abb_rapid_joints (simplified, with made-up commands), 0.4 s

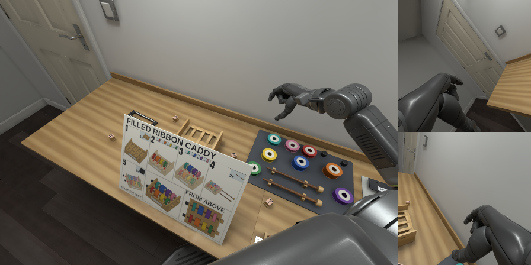R joints -19 55 30 119 57 -55 24, 418 -438 241, 33 19 -92, 94 -19 30, 44, tips 15 5 125, 15 83 126, 6 44 74, -10 40 66, -21 39 60. L joints -6 48 39 115 62 -58 -5, 438 499 336, 57 0 -82, -82 0 -57, 72, tips 15 12 123, 15 -105 124, 6 -44 74, -10 -40 66, -22 -39 60. Torso joints 382. Base. Head -20 50. Camera 62 -27 669, 60 -22 -77, -34 -94 0
T_ROB_R: MoveAbsJ [-18.7,55.4,29.7,118.7,57.1,-54.9,24.2], v10, fine, tool0;
T_ROB_R: g_MoveTo 43.6;
T_ROB_R: Set_thumb [15.3,4.6,124.5];
T_ROB_R: Set_index [15.1,82.7,125.6];
T_ROB_R: Set_middle [6.1,43.6,74.3];
T_ROB_R: Set_ring [-9.8,40.0,66.1];
T_ROB_R: Set_little [-21.0,39.0,59.7];
T_ROB_L: MoveAbsJ [-6.2,48.5,39.5,114.9,61.6,-57.6,-4.6], v10, fine, tool0;
T_ROB_L: g_MoveTo 71.9;
T_ROB_L: Set_thumb [15.1,12.3,123.0];
T_ROB_L: Set_index [15.1,-105.5,123.7];
T_ROB_L: Set_middle [6.0,-43.8,74.1];
T_ROB_L: Set_ring [-9.8,-39.8,65.8];
T_ROB_L: Set_little [-21.6,-38.5,59.9];
Set_torso [381.6];
Set_base [0.0,0.0,0.0];
Set_head [-20.1,50.0];

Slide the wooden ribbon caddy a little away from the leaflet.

T_ROB_R: MoveAbsJ [13.9,50.4,-5.9,113.1,38.3,-72.3,56.3], v400, fine, tool0;
T_ROB_R: g_MoveTo 24.2;
T_ROB_R: Set_thumb [15.3,17.4,124.6];
T_ROB_R: Set_index [15.1,72.2,125.6];
T_ROB_R: Set_middle [6.3,43.2,74.6];
T_ROB_R: Set_ring [-10.5,39.6,66.6];
T_ROB_R: Set_little [-20.7,39.0,59.5];
T_ROB_L: MoveAbsJ [-6.4,48.3,39.6,115.0,61.7,-57.6,-4.8], v10, fine, tool0;
T_ROB_L: g_MoveTo 71.7;
T_ROB_L: Set_thumb [15.0,12.0,123.1];
T_ROB_L: Set_index [15.4,-105.7,124.2];
T_ROB_L: Set_middle [6.1,-43.7,74.0];
T_ROB_L: Set_ring [-9.9,-39.9,65.7];
T_ROB_L: Set_little [-21.3,-38.5,59.8];
Set_torso [382.5];
Set_base [0.0,0.2,0.0];
